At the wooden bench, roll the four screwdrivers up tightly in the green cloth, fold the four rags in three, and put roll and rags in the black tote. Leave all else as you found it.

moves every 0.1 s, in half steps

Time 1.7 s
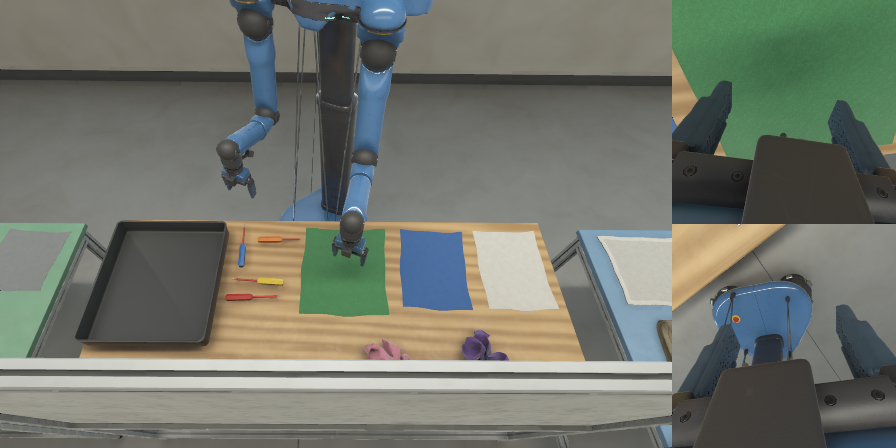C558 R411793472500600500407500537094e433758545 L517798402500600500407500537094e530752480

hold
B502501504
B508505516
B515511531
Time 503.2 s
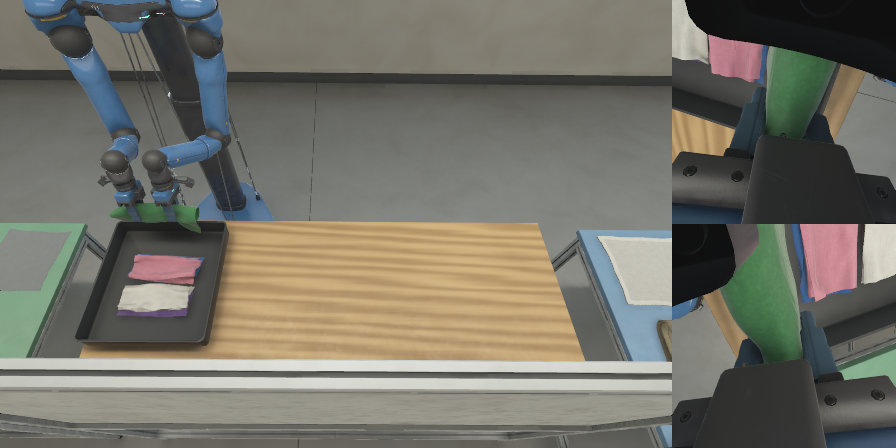C558 R327781432500597474496474403032e298760513 L359781433500596473503527596032e388760514

R510550500510500500500 L510552500510502500500
R510550500510500498500 L510550500510500500500
R506548500508500498500 L506548500508500500500
R502546500506498500500 L502546502508500500500
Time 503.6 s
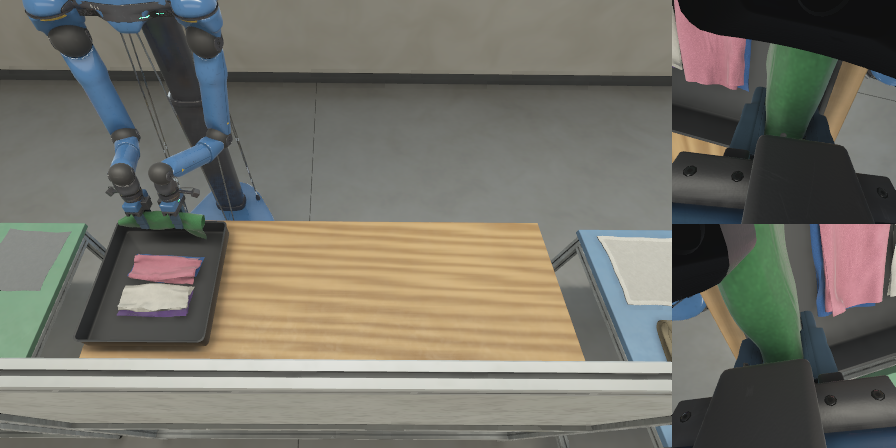C558 R329793432501598481496481402032e298760513 L360793432500598480504520598032e389760515

R502544500506498500500 L502544500506500500500
R502542498506500500500 L502542496504500500500
R502538496506500500500 L502538494504502500500
R502534494 L502534494504502500500
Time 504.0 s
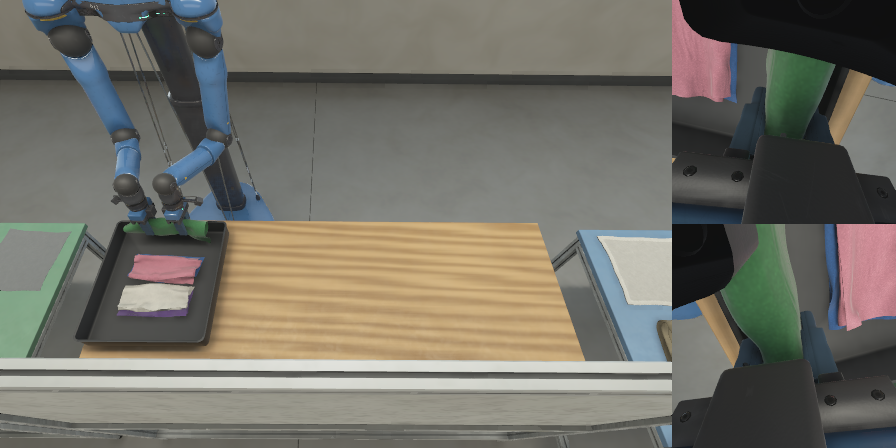C558 R329803431501599486497486401032e298760512 L361802432500599484504516599032e389760514

R500530490502500500500 L500530490
R500524486 L500526486
R500520482 L500520482
R500518478 L500518480
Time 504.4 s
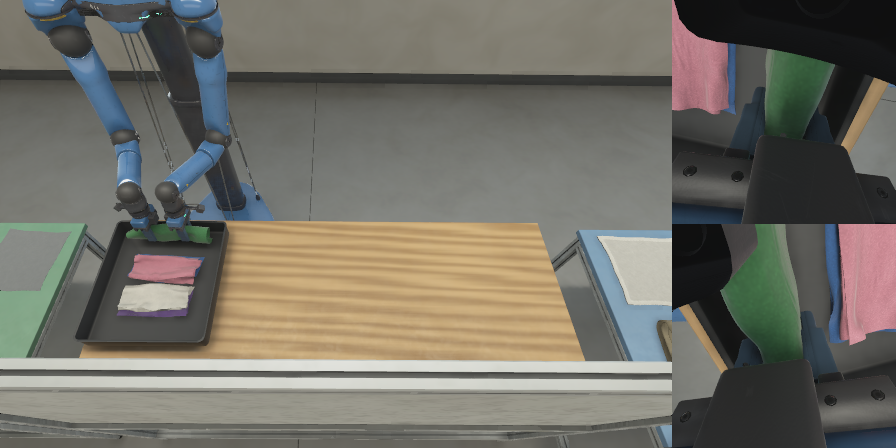C558 R330809428500599487497487401032e299759509 L361809429500599485504515599032e388759512

R500518478 L500520478500500500500
R500520480 L500520480
R500518480 L500518480
R500518482 L500520482
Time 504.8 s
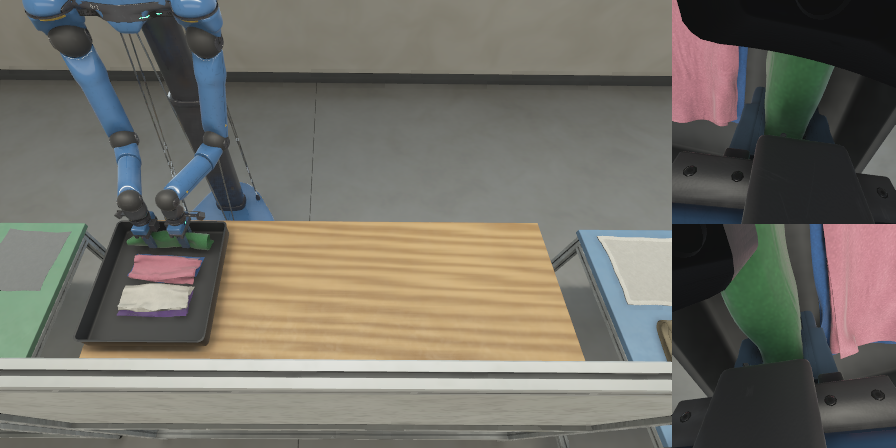C558 R330813424500599487497487401032e300758506 L361813424500599486504514599032e387758508

R500518486 L500518486
R500516490 L500516490
R500514496 L500514496
R500512498 L500512498
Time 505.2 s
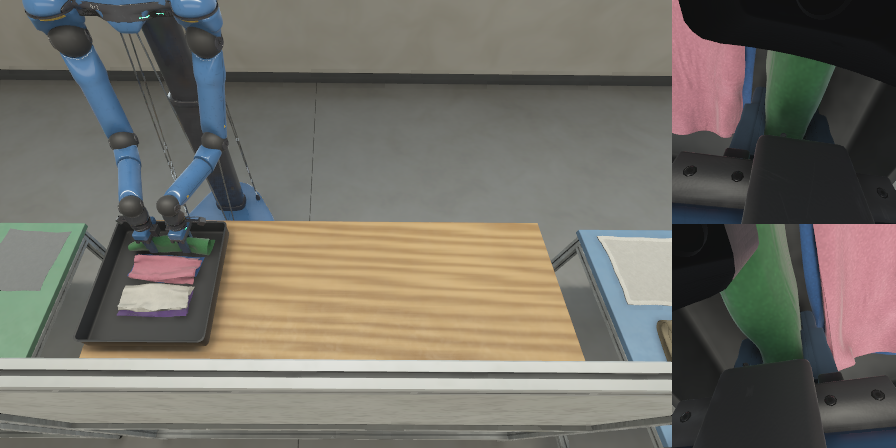C558 R330817421500599487497487401032e300757503 L361817421500599486504514599032e387758506

R500508500 L500508500
hold
L500502500
hold
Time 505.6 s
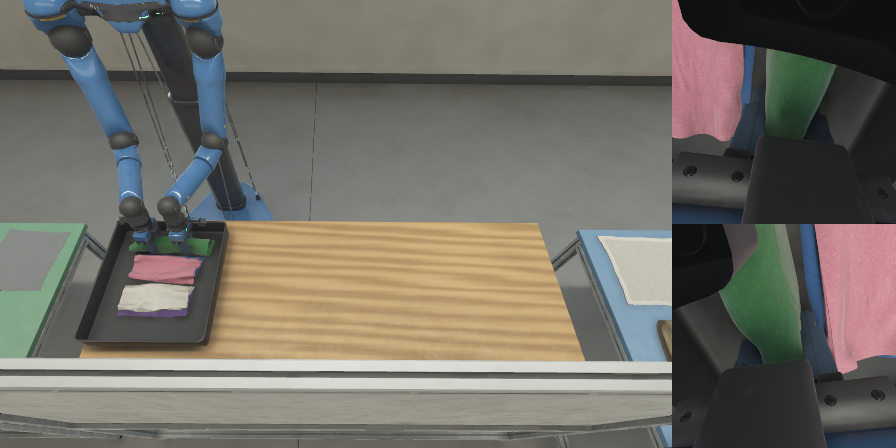C558 R330818421500599487496487401032e300757503 L361819421500599485504515599032e387757505

R500500500
hold
hold
hold
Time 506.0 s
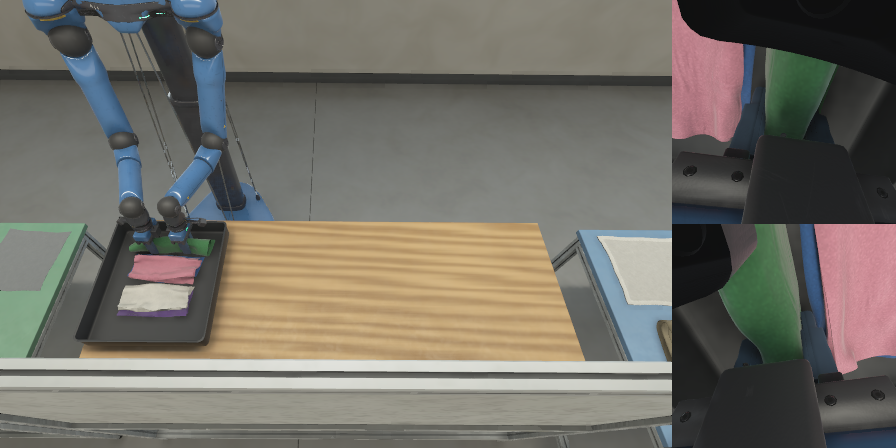C558 R330819421500599487496487401032e300757503 L361819421500599485504515599032e387757505

R500500504500498500510 L500500504500500500510
R500500506500500500514 L500500506500500500514
R500498510 L500500510
R500498512500500500522 L500498512500500500522
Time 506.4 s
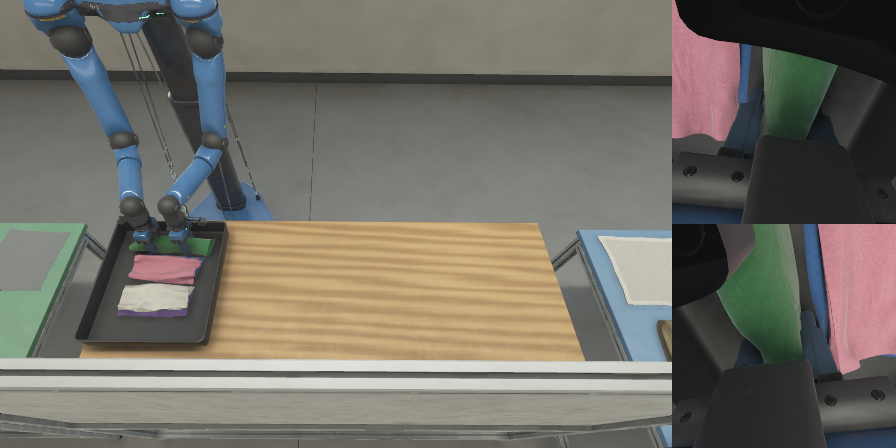C558 R330819422500599487496487401035e300757504 L361819422500599485504515599045e387758506

R500498512 L500498512
R500496510500498500513 L500498510500500500508
R500496510 L500496508
R500498510500500500505 L500496508500500500505
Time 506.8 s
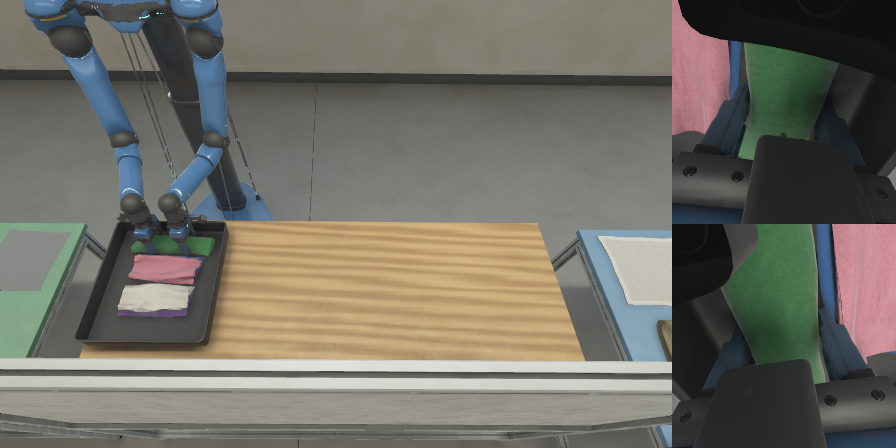C558 R330818424501599487497487401062e299758506 L361818425500599485503515599062e388759509

R500498508 L500498508
R500498506 L500498506
R500498504 L500498504
hold
